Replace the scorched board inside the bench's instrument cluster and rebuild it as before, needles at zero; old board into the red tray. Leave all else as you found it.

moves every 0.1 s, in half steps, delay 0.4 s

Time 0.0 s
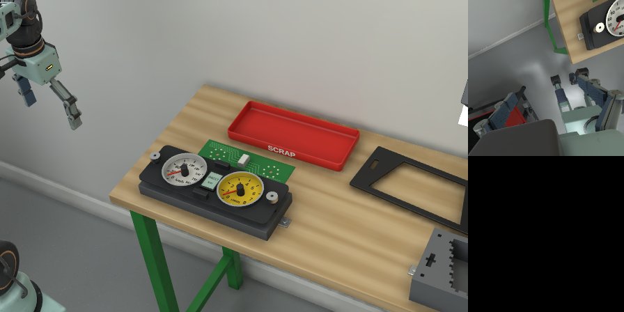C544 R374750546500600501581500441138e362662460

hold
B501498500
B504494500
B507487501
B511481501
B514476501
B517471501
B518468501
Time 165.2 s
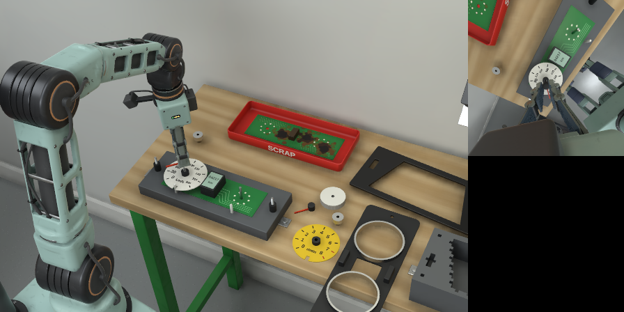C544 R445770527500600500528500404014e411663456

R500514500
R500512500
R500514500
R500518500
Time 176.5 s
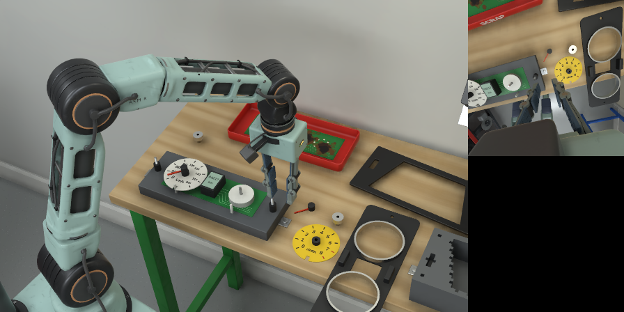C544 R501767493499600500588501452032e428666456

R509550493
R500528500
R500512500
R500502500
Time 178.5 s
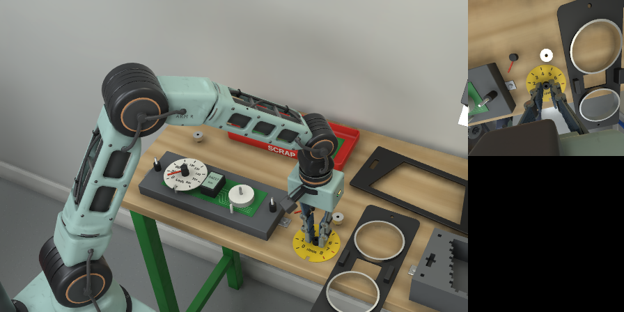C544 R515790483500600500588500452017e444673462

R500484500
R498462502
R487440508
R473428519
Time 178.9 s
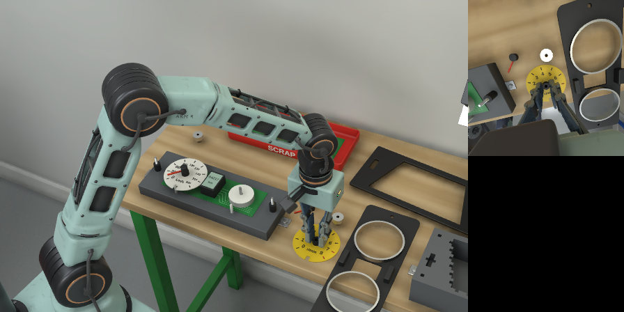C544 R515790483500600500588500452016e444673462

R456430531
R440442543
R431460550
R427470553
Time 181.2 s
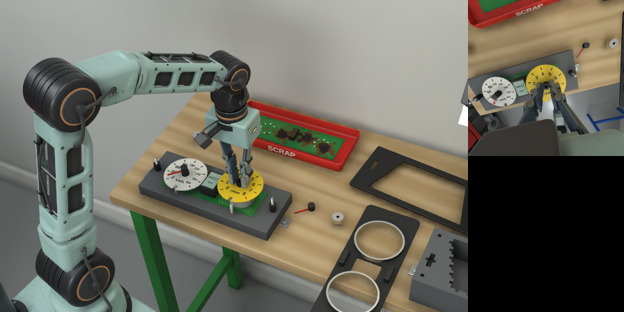C544 R477772510500600500588500452016e419664456

R500526500
R502516500
hold
R500502500
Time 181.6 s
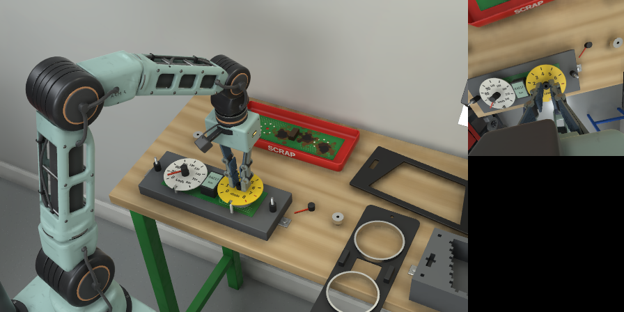C544 R476775511500600500588500452016e420664457

hold
hold
R500502500500500500513
hold
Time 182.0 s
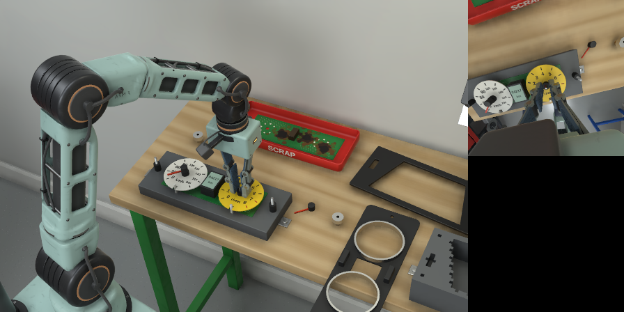C544 R476779510500600500588500452016e421664458

R500500500
hold
hold
hold
hold
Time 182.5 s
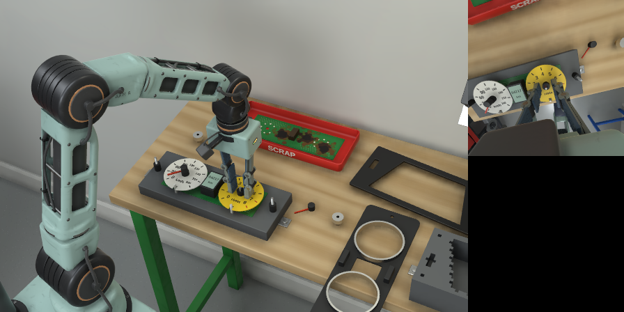C544 R476779510500600500588500452030e421664459

hold
R502482500500502500500
R506466499500508500503
R523464497500520500500
R543472495500530500500
R559482495500534500500
R567492492500536500500
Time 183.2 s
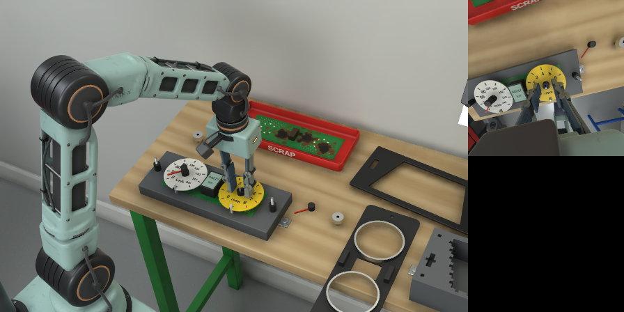C544 R477776511500600500587500451030e420664457

R571504493500536500500
R573510493500538500500
R573516493500536498500
R571522493500536498500
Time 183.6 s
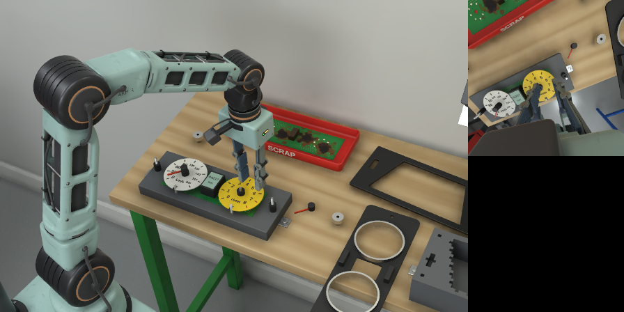C544 R485771510500600500576500435033e423665459

R567534494500536498500
R561544494500534498500
R541546495500528498500
R523540497500520498500
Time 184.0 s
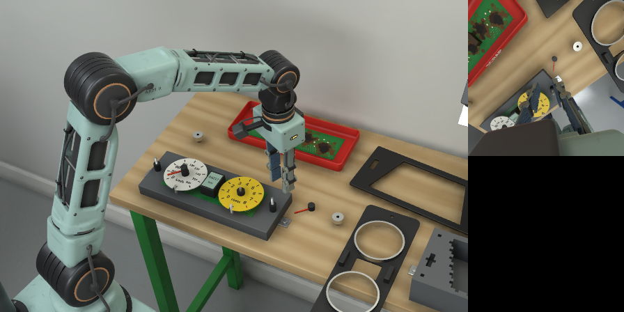C544 R501773508499600500555500416033e432669465

R508526499500510498500
R502512500
R500504502500500500500
hold
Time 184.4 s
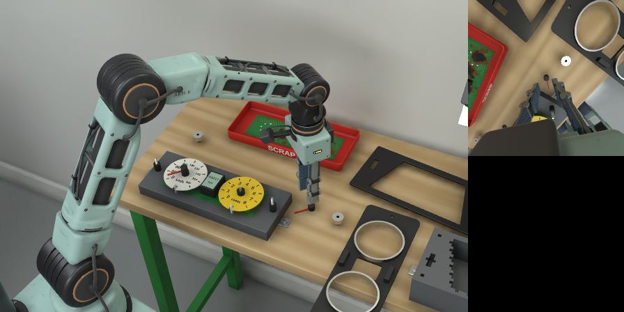C544 R514781507499600500532500405033e442675471

hold
hold
R498514500
R496528499500498500500
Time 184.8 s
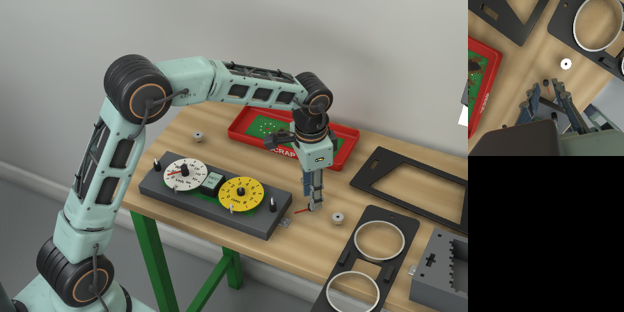C544 R515785507500600500528500404033e444677472

R498528500
R500516500
R500508500
hold
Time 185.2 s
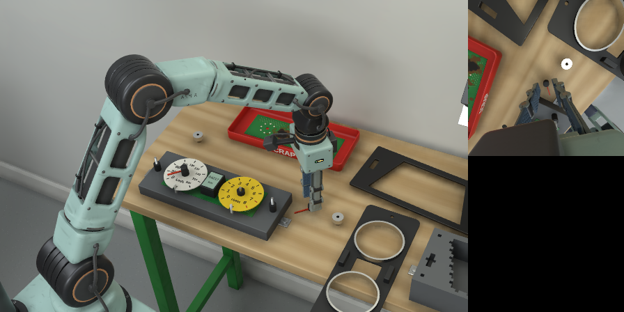C544 R515787507500600500528500404033e444677473

hold
R500498500500500500474
R500500500
hold
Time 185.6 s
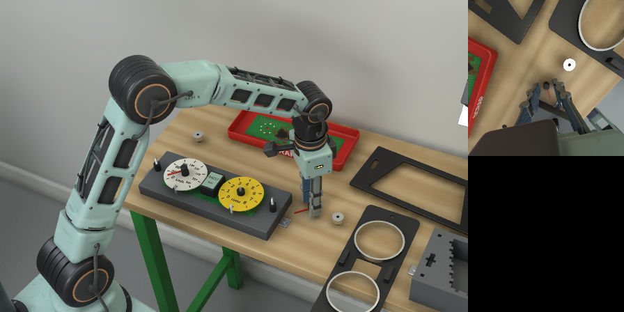C544 R514791507500600500528500404033e445678473

hold
hold
hold
hold
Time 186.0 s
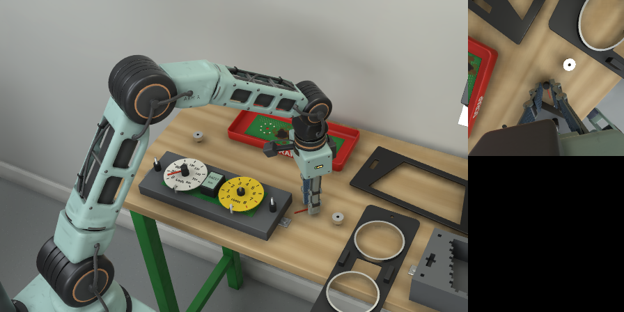C544 R514791507500600500528500404015e445678473

hold
R500484500
R496462499
R482440502
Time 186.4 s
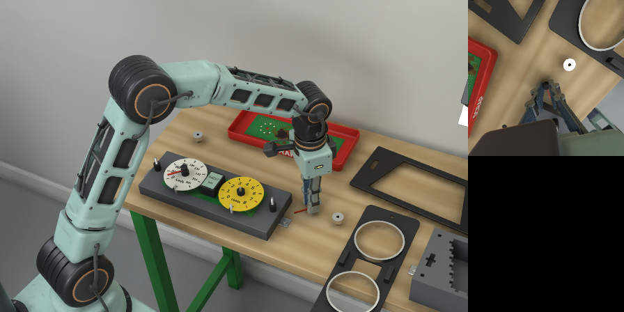C544 R514791507500600500528500404014e445678473

R463430503
R441434507
R425446506
R414456509
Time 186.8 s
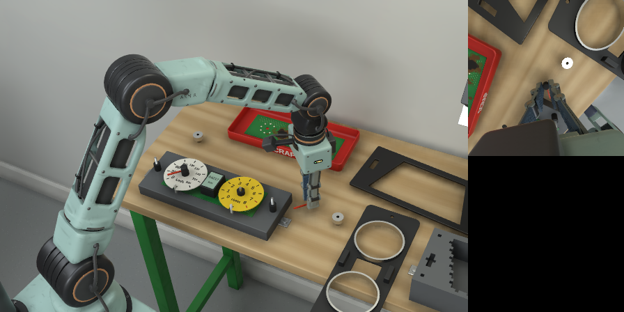C544 R513783507500600500528500404014e442675471

R410466509
R410478509500502502500
R414488507
R435500506
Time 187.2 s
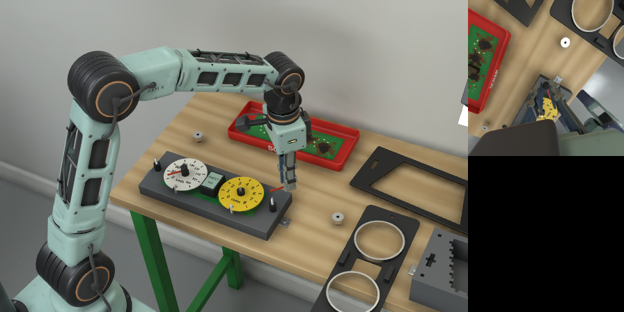C544 R500771508501600500528500404014e432669466

R455512504
R479514503
R496510501
hold
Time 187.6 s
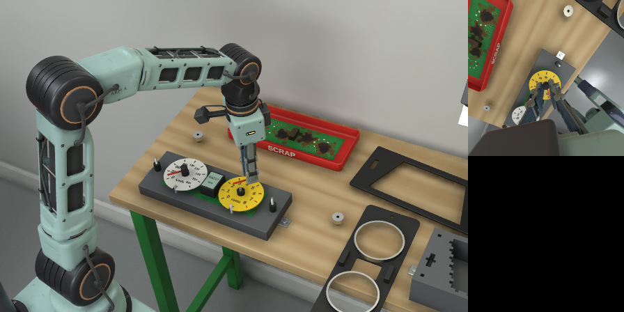C544 R479767510501600500528500404014e418663456

R500502500
hold
hold
R500512500
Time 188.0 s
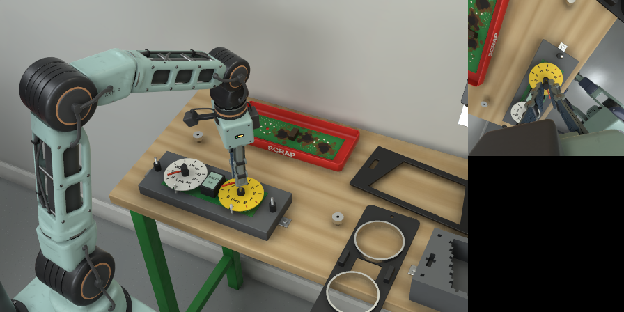C544 R477770510500600500528500404014e418663456

R498522500
R498522500
R500514500
R500512500
R500512500
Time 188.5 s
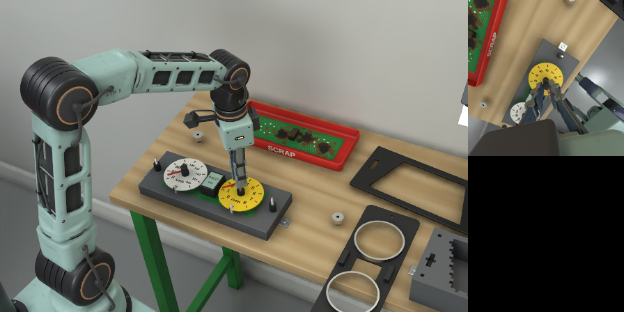C544 R477771510500600500528500404014e418663457

R500512500
R500512500
R500512500
R500518500
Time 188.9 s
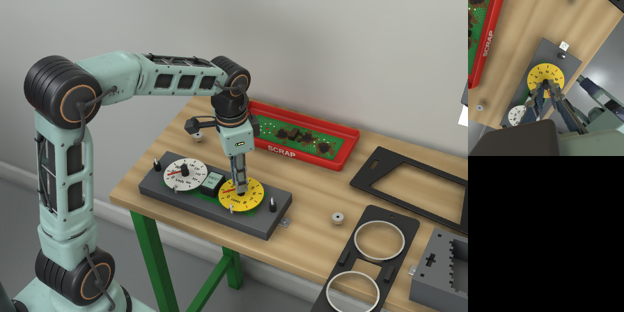C544 R476775510500600500528500404014e419664458

R500524500
R500528500
R500530500
hold
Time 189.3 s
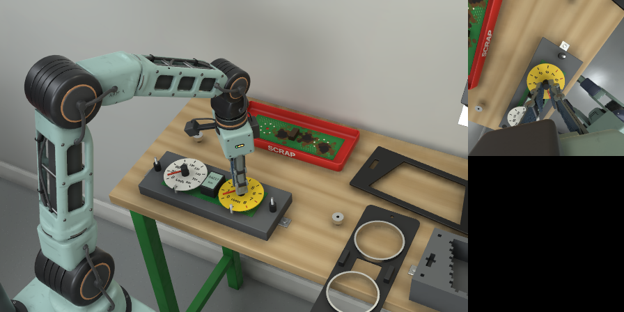C544 R476776510500600501528500404014e419664458

hold
R502520500
R502512500
R502504500
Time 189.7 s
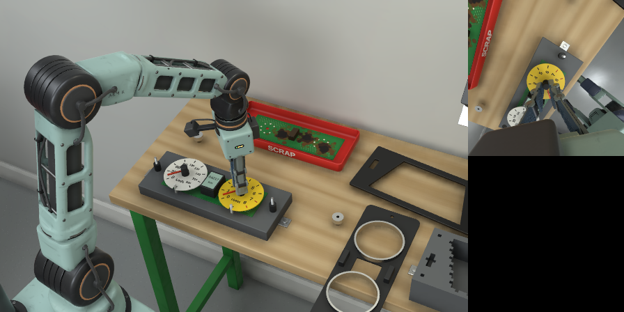C544 R476776510500600501528501404014e419664459

R500498500
R500496500
hold
hold
R502494500500500500515
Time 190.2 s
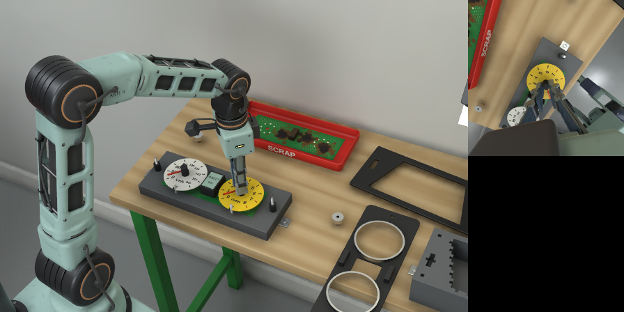C544 R476776510500600500528500404014e419664458

hold
hold
hold
hold
hold
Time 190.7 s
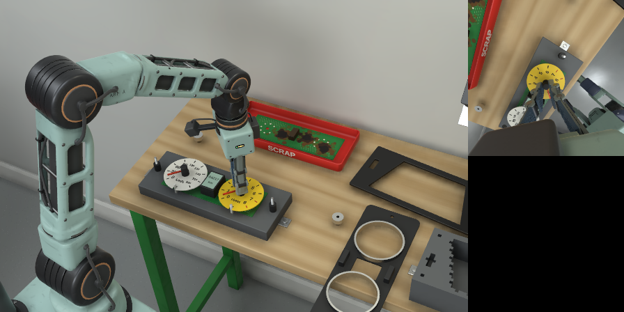C544 R476776510500600500528500404015e419664458

hold
R502484496500496500540
R511468491500490500540
R536464472500482500540
R562472456500474500540
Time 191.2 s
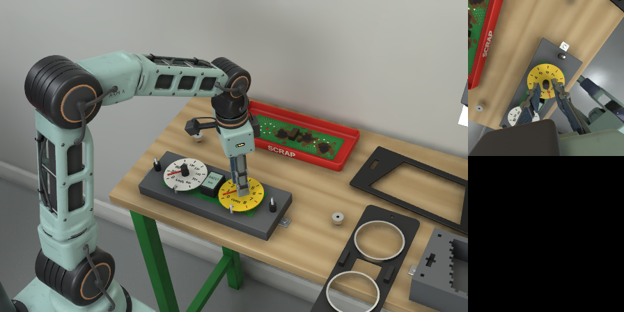C544 R477775510500600500528500404030e419664458

R576486443500472500540
R580496440500474500540
R580504440498474500540
R582510440498474500500
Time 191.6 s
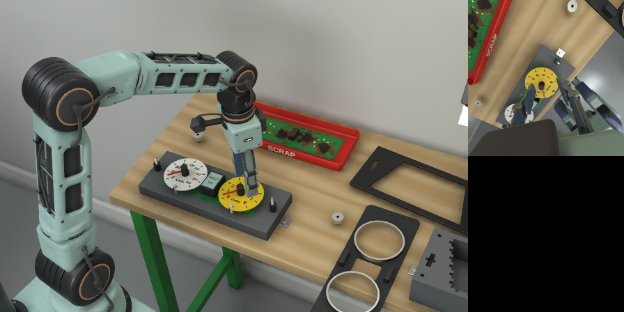C544 R484768505500600500540500408069e419664456

R580514442500476500500
R580516440500476498500
R580518442500476498500
R580522444500476498500
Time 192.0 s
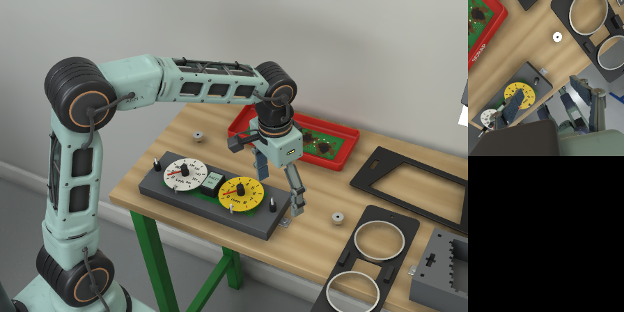C544 R500768493499600500556500417119e425665457

R580528442498476498500
R576532443498474498500
R574538445500474498500
R567544450500474498500
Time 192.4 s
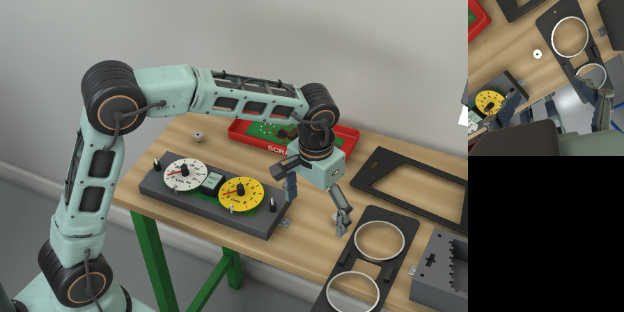C544 R518772480499600501570501429123e437669459

R547546466500478498500
R524542483500486498500
R509526495498494498500
R502512498
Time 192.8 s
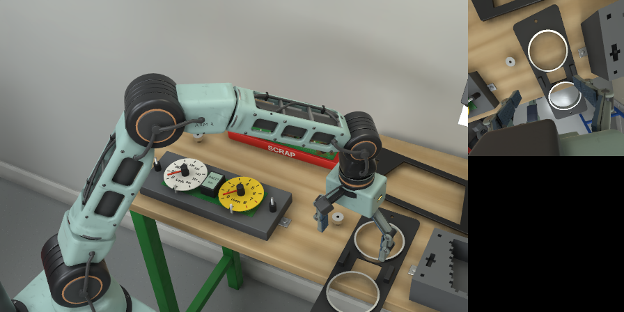C544 R536781466499600500584501446123e455679458

hold
hold
hold
R500512502
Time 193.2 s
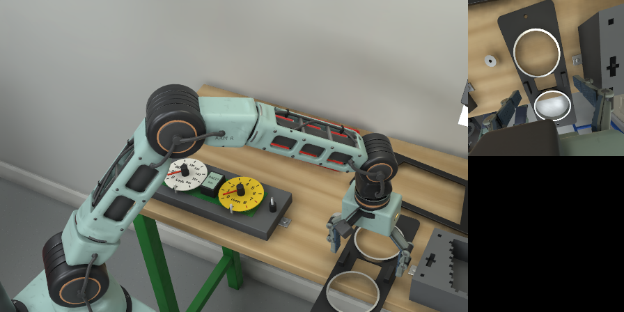C544 R539787464500600500588500452123e459682457

R500522502
R500522502
R498514500500498500500
R498508500
hold
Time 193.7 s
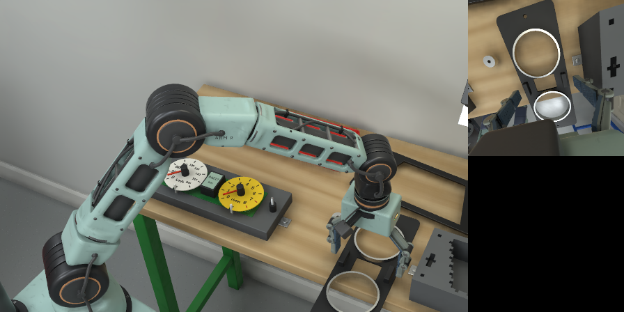C544 R539788464500600500588500452123e459682458

hold
R500500500500500500473
hold
hold
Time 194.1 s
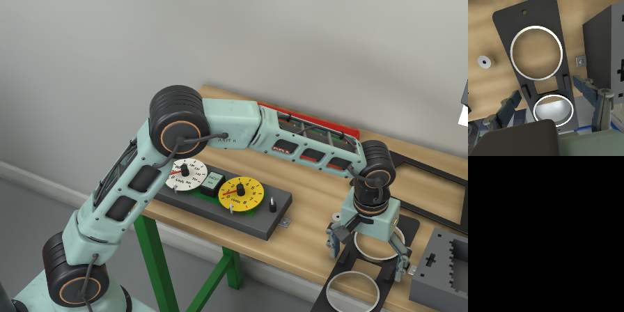C544 R539792464500600500588500452123e460683458

hold
hold
hold
hold
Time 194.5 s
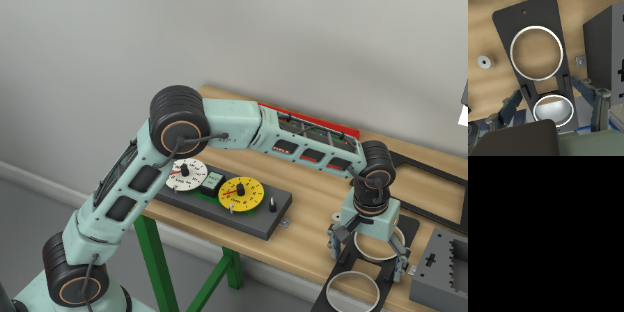C544 R539792464500600500588500452108e460683458

hold
R500480500
R498456502
R485434510500492500500
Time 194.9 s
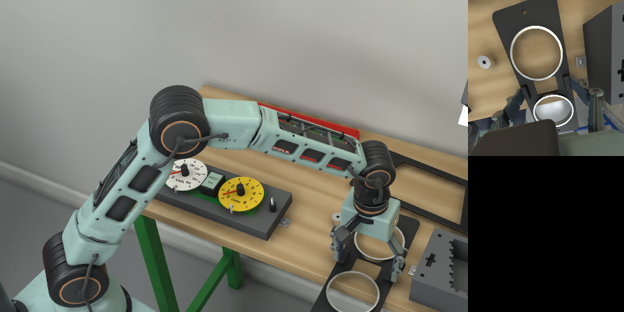C544 R539792464500600500588500452107e460683458

R469428522500482500500
R451438534500472500500
R440456543500466502500
R436468544500464502500
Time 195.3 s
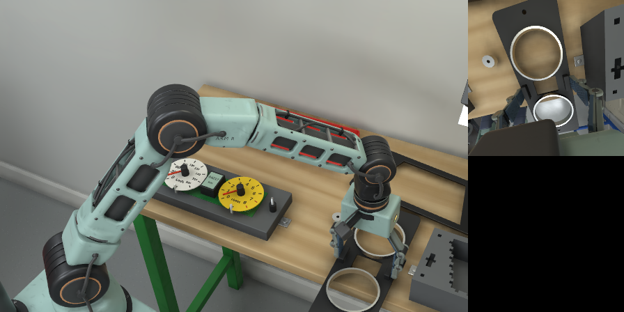C544 R539786465500600500588500453107e457680457

R436476544500464502500
R436480544502464502500
R436484544502464502500
R436488544500464502500
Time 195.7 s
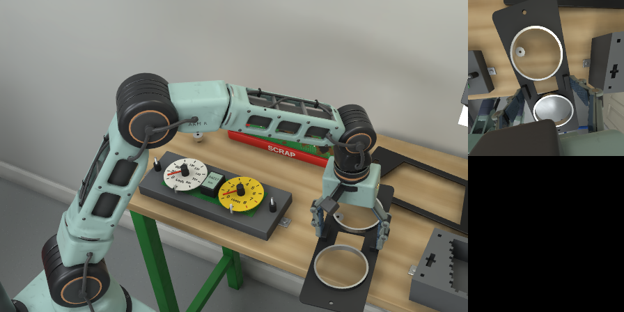C544 R529774471501600500596499471107e448674456

R436490546500462500500
R438492544500464500500
R436492544500464502500
R436494546500464502500
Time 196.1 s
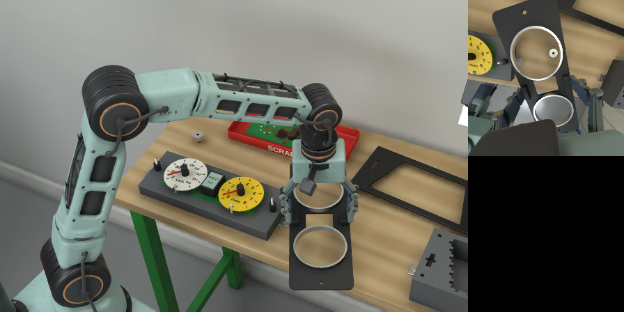C544 R515770481500600500600500498107e437668455

R436494544502464502500
R436496544502462502500
R436498544500462502500
R438500544500464500500
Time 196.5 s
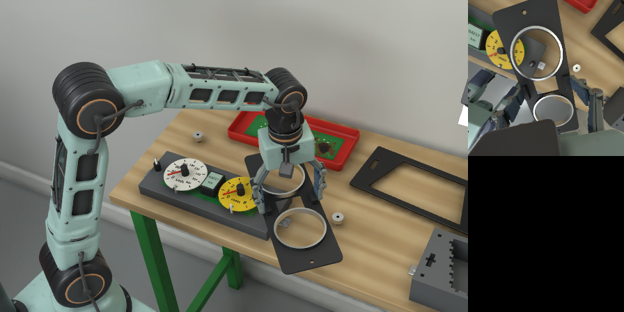C544 R501768491501600500596499527107e428665454

R436500546500464500500
R436502546500464500500
R438504544500464502500
R438506544502464502500
